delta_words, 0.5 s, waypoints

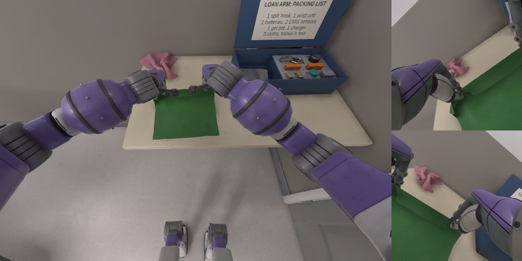R 43 420 438, -3 97 24, -10 -24 97, 0, tips 18 41 125, 22 55 127, 4 48 125, -13 47 122. L -133 441 438, -1 97 24, 5 24 -97, 0, tips 17 -39 125, 21 -54 127, 4 -52 126, -12 -47 122. Base. Head 0 60. Camera 1285, 0 87 50, 100 0 0

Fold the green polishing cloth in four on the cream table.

R up 1t499519493i498485495m501496498r500500500 L right 0t500478491i500515494m500506497r500500500 B508500499
